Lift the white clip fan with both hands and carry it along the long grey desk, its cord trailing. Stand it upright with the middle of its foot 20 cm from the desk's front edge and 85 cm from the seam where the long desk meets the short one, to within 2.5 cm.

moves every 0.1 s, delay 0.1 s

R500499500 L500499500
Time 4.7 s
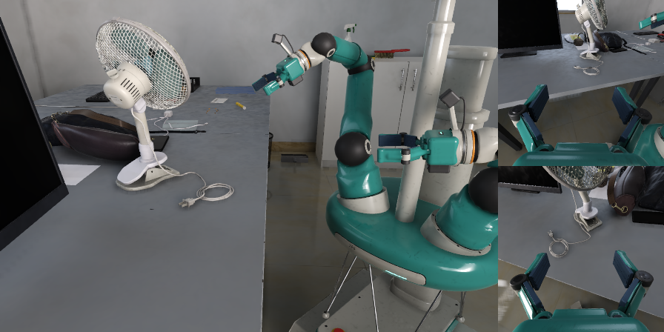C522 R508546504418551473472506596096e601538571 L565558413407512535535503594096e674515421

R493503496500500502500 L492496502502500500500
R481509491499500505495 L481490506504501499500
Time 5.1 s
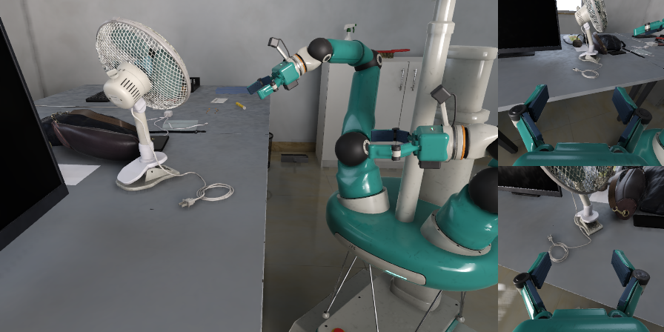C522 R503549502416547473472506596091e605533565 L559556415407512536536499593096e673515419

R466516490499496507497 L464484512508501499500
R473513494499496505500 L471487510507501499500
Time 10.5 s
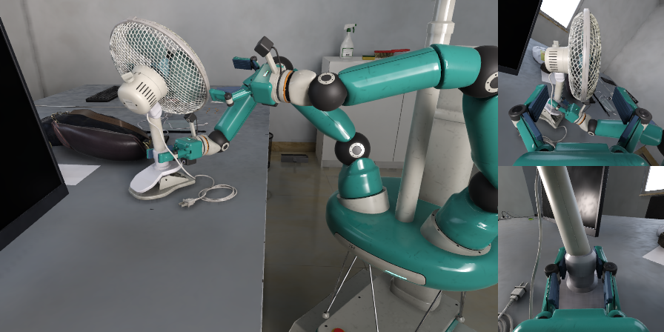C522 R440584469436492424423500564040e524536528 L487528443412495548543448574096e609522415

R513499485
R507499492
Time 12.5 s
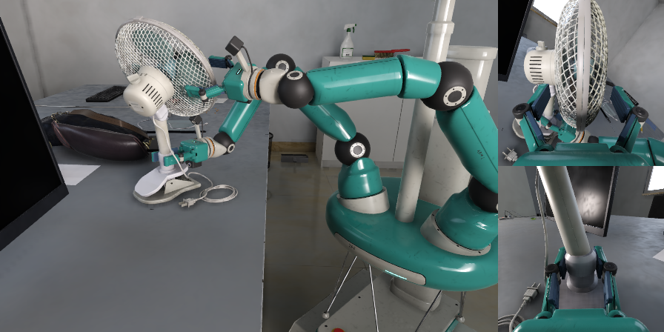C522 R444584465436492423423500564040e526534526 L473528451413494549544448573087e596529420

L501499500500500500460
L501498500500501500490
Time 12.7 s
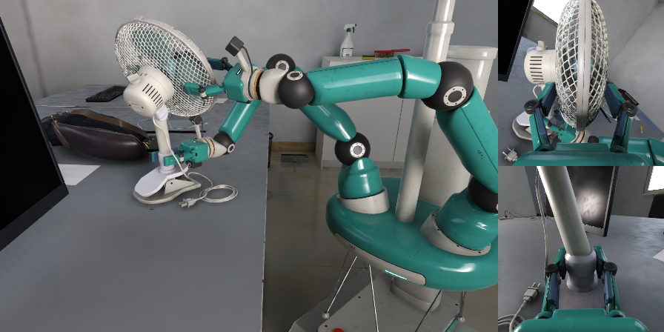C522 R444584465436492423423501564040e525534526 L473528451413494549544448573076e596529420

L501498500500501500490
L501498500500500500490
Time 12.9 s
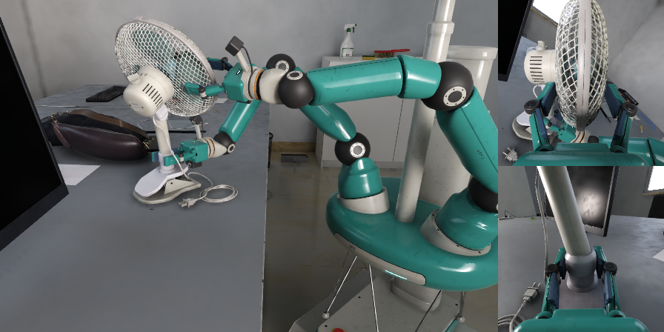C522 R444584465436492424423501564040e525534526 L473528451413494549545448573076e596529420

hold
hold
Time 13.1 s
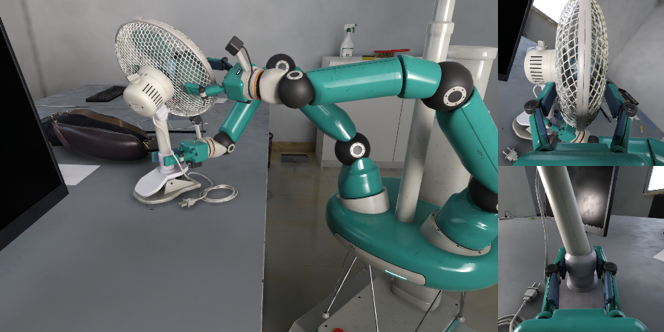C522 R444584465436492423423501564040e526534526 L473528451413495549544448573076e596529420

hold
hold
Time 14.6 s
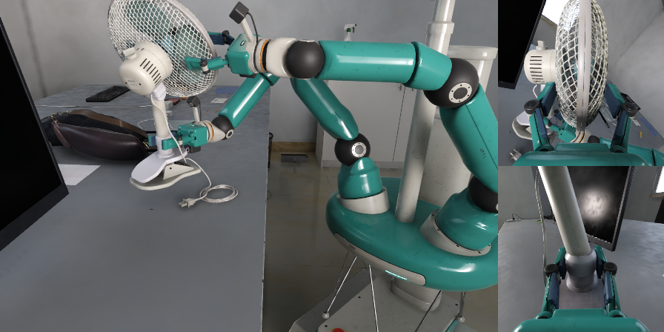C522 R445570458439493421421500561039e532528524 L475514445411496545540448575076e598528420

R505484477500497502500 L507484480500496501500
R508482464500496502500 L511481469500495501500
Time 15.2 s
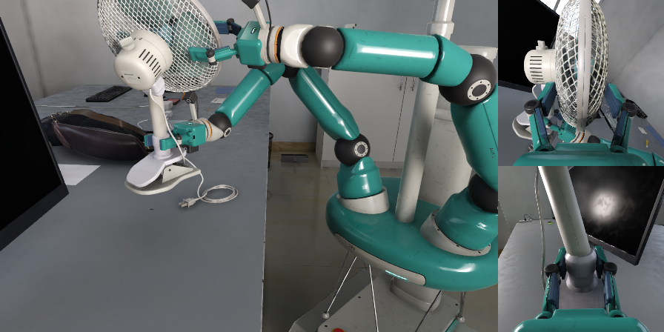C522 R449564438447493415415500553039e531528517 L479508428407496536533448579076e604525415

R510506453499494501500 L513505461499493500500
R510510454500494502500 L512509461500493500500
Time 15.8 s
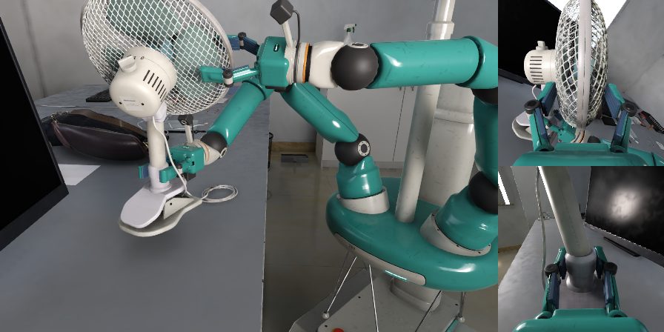C522 R454571407461492408408500539039e522536501 L486515402402495521521448583076e613523406

R508515468500496502500 L509515473500495500500
R506512476500497502500 L507512480500496500500
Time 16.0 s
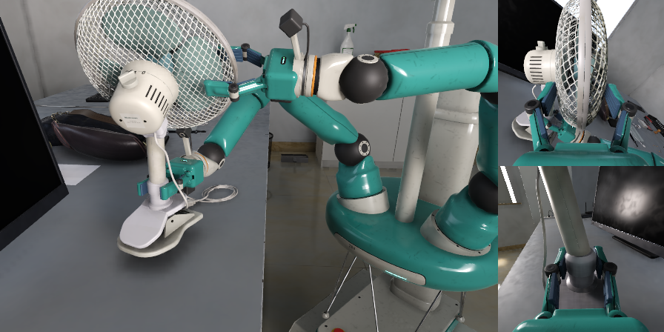C522 R456576398465492407406501535039e520540495 L488520394402496517517448584076e615523404

R505510482500498502500 L506510485499497500500
R503509489500499502500 L504508492499498500500
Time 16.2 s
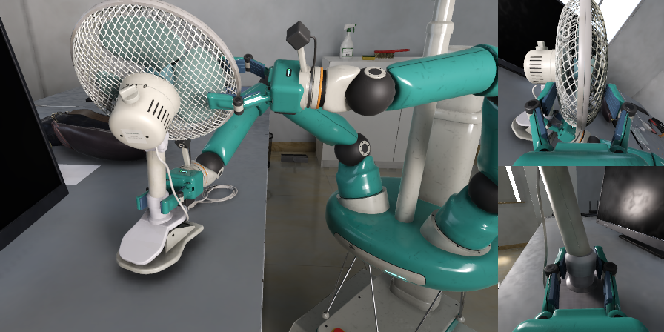C522 R457579392468493406405501532039e518544490 L489523389401496514514448584075e616524402

R502507494 L503507496
R501504498500500502500 L503504499
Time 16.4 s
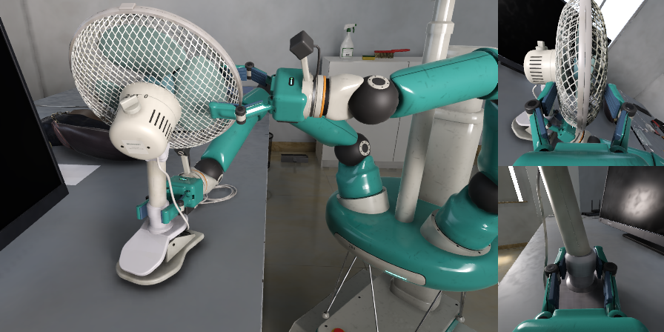C522 R458582389469492405405501531039e517546488 L490526387401496513513448584075e616524401

R501502500 L502502501
hold
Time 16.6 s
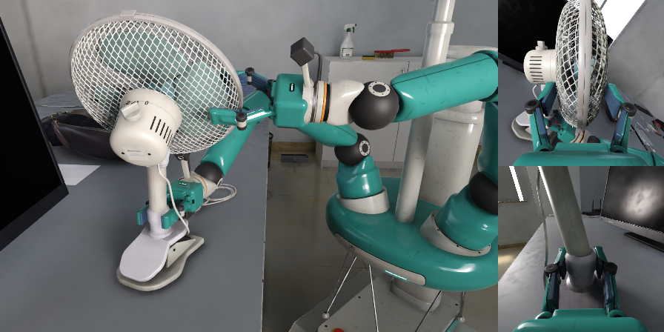C522 R458584388470492405405501530039e517547487 L490528386401496512513448584075e616524401

hold
L501498501500499500500
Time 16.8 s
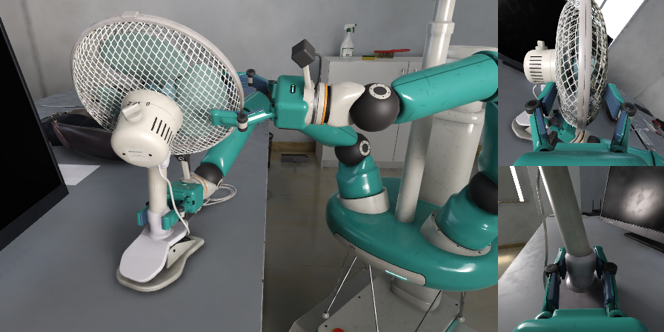C522 R458584388470492405405500530039e516548487 L490528386401495513513448584075e616524401

hold
L500498501
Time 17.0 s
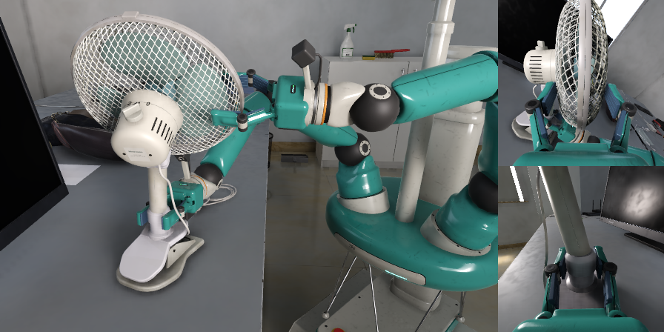C522 R458584388470492405405500530039e516548487 L490528386401495513513448584075e616524401

R501497500500500501500
hold
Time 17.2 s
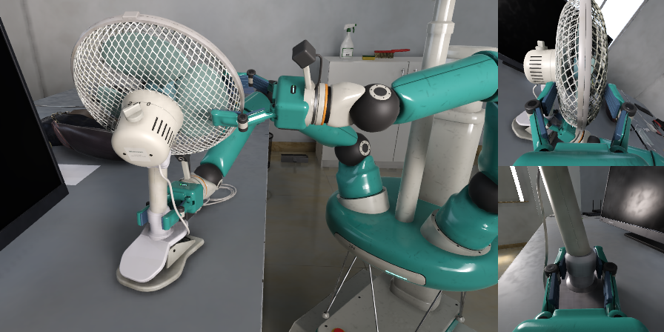C522 R458584388470492405405500530039e516548487 L490528387401495512513448585075e616524401

L500498500
hold
R501498501500500500531 L500499500500499500521
hold
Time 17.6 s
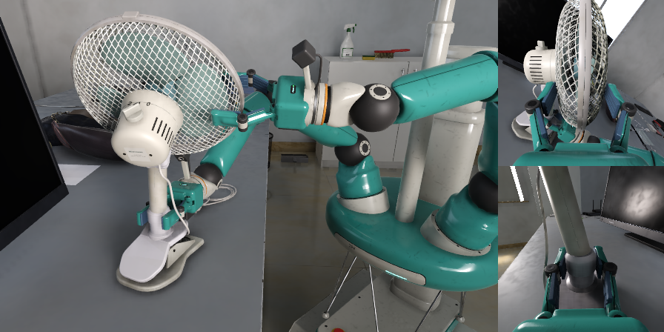C522 R458584388470492405405500530039e516548487 L490528386401495512513448584075e616524401

hold
hold
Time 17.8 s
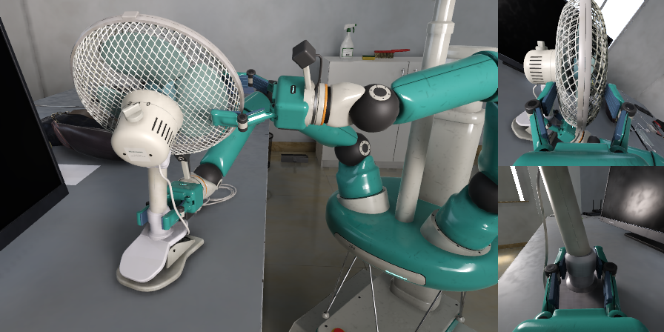C522 R458584388470492405405500530041e516548487 L490528386401495512513448584075e616524401

L500499500
hold
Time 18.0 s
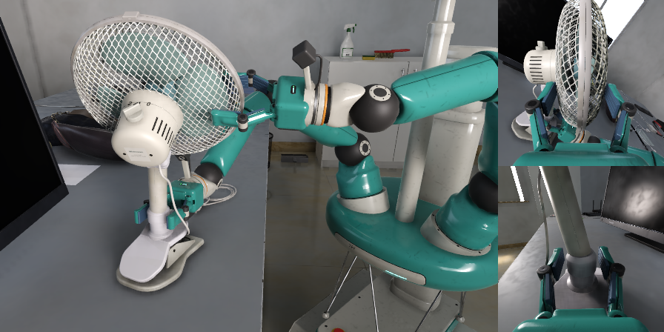C522 R458583388470492405405500530061e516548487 L490528387401495512513448584075e616524401

R500499500
hold
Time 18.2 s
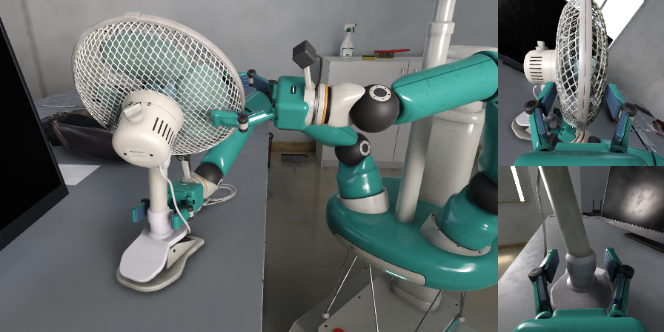C522 R458583388470492405405500530071e516548487 L490528386401495512513448585080e616524401

hold
hold
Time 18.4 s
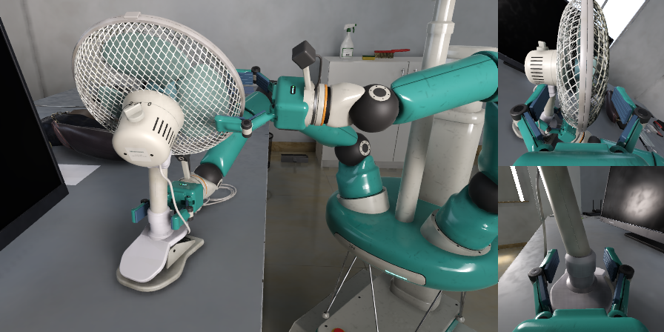C522 R458584388470492405405500530071e516548487 L490528386401495512512448585096e616524401

R501499501
R504500511 L510499500
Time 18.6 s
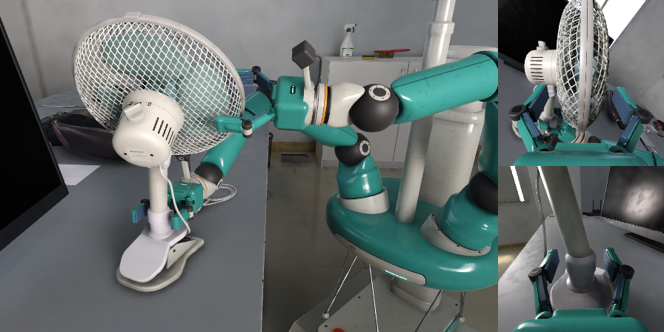C522 R458584388470492405405500530071e516548487 L490528386401495511512448585096e616524401

R507502525500501500500 L521499499
R512501539 L532499498
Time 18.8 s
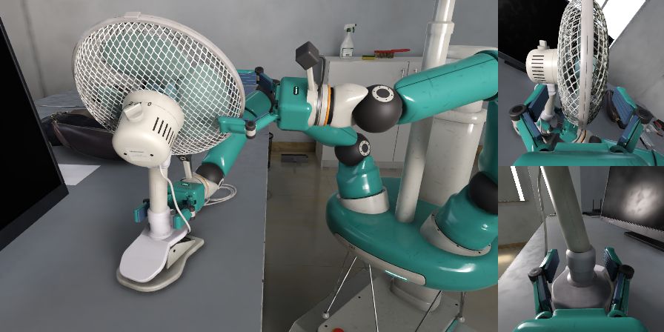C522 R459584391470492405405500530071e516547488 L493528386401495511512448585096e618523401

R515502546 L538500497
R515502548 L539500496
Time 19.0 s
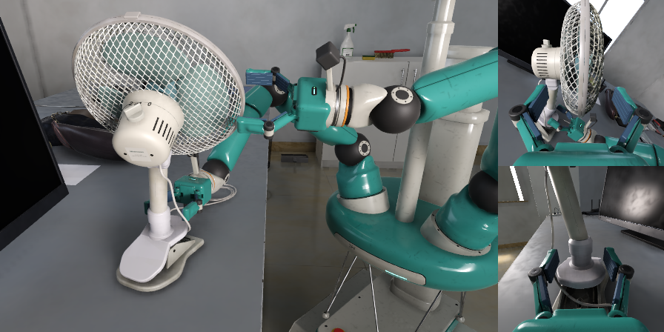C522 R462585400469492405405500531071e517544494 L500529385401495511512448585096e624521401

R514502545 L536500497
R509501529 L524500498
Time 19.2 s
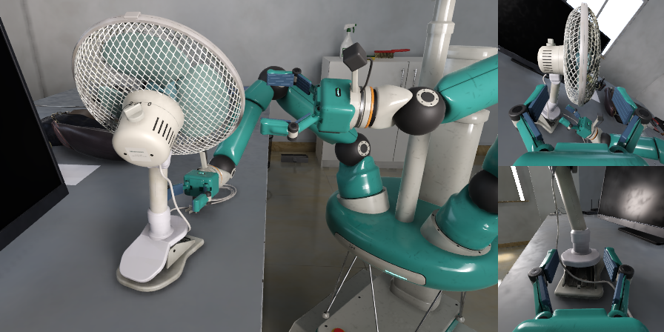C522 R465586411469492405405500531071e519540500 L508529384401495511512448585096e631519401

R504500511
L500500500500501499500
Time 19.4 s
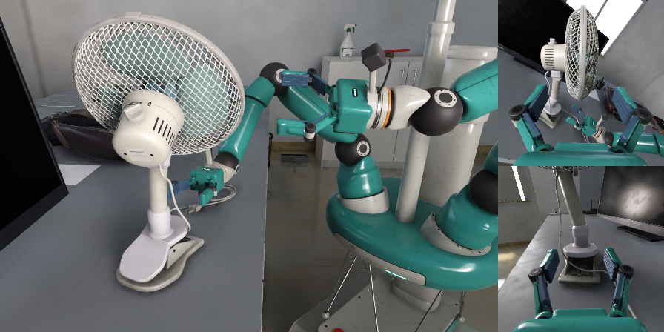C522 R467586416469492405405500531071e520538505 L513529384401495511512448585096e636518402

R500499500
hold
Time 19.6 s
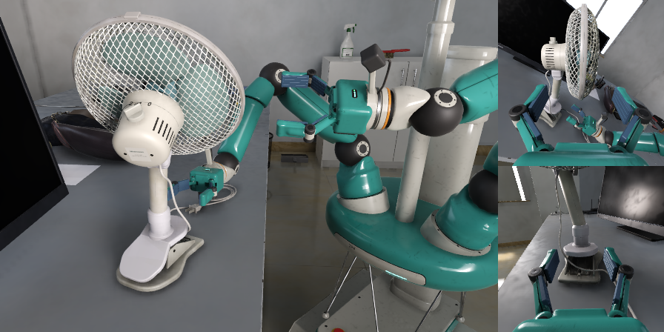C522 R467587416469492405405500531071e520538505 L512529384401496512512448585096e636518402

hold
hold
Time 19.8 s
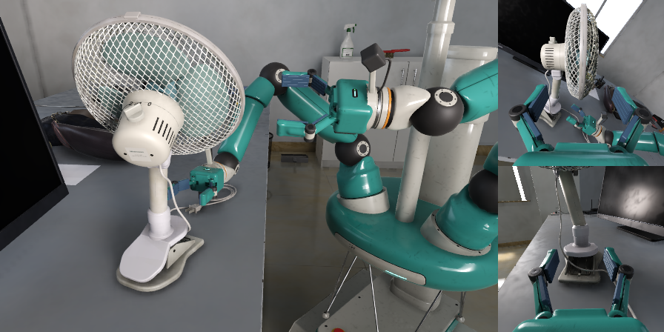C522 R467586416469492405405500531071e520538505 L513529384401496512513448585096e636518402

hold
hold
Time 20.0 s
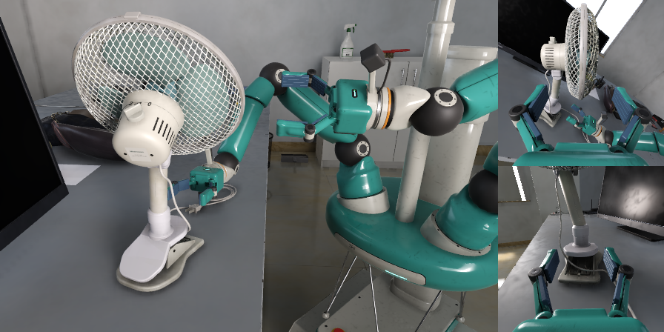C522 R467586416469492405405500531071e520538505 L512529384401496512512448585096e636518402

hold
hold
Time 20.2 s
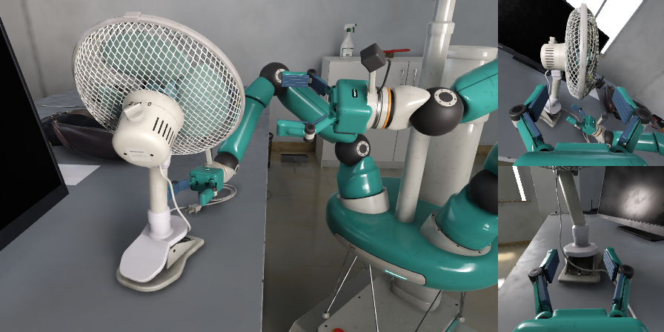C522 R467586416469492405405500531071e520538505 L512529384401496512513448585096e636518402

hold
hold
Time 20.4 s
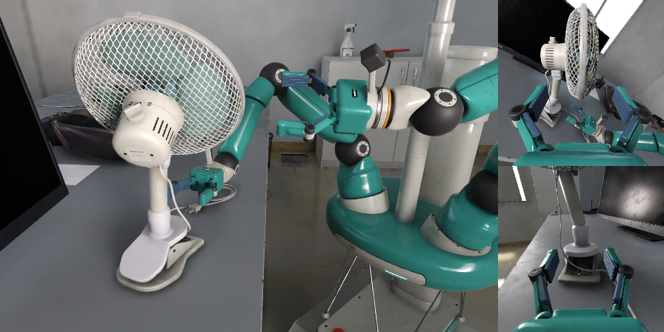C522 R467586416469492405405500531071e520538505 L512529384401496512513448585096e636518402

done
